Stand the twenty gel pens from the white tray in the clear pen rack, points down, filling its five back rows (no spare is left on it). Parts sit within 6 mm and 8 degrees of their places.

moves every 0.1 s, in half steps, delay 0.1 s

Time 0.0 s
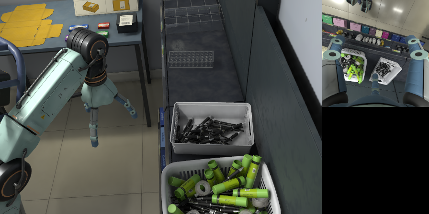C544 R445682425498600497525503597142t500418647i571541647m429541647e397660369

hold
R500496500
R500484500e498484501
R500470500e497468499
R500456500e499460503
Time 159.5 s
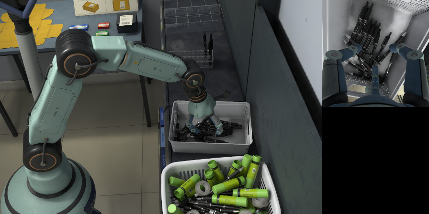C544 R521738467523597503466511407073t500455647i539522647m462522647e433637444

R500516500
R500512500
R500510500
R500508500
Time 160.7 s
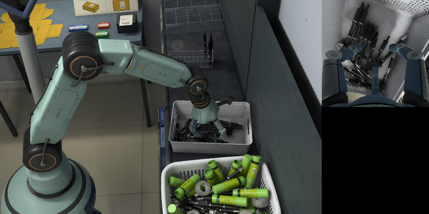C544 R525741465524597504466512407073t500455647i539522647m462522647e436638444

R500484498
R500490500
R502496500
hold
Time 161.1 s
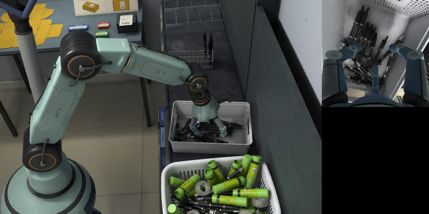C544 R525738464524597504466512407073t500455647i539522647m462522647e435638443

hold
R500496500t500506500i495497500m505497500
R500490500t500512500i490494500m511494500
R500474500500498500500t500512500i490494500
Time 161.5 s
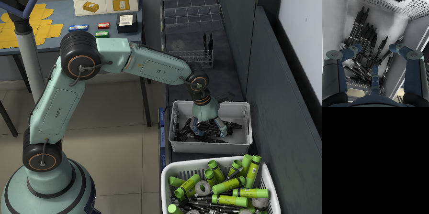C544 R525737464524597504466512407064t500460647i535520647m465520647e435638443

R500462500498492500500t500512500i490494500m511494500
R500454502494476499500t500512500i489494500m511494500
R499454506490458501500t500506500i495497500m504497500
R497466510484436502500t500505498i494497498m506496497
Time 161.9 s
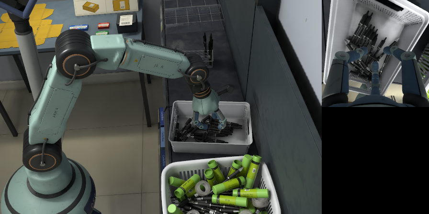C544 R525728465523597504484508402036t500475647i523514647m477513647e432636443

R499478512480416502500t500503500i496498500m504498500
R499488512478402502500t500503499i497498499m504498499
R499494512477396504500t500505499i494496498m507496498
R499496512477394504500t500501500i499499500m501500500
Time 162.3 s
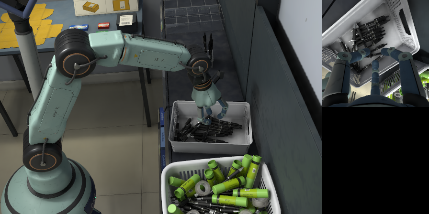C544 R524725468520598503551493414027t500478646i519511646m482511646e432636444

R498494514479392504500t500501500i498499500m502499500
R498494514482392502500t500497501i503502501m497502501
R498496514482392502500t500502499i497499499m503498499
R499496512481390504500t500499501i501500501m498501501
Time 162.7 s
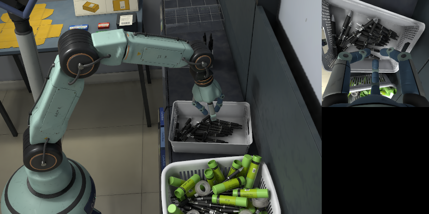C544 R523724470515599503597485480027t500478646i519511646m482510646e434638445

R498494514483392504500i500500501
R498494514485392504500t500499501
R499494512486392502500
R499496512488390503500
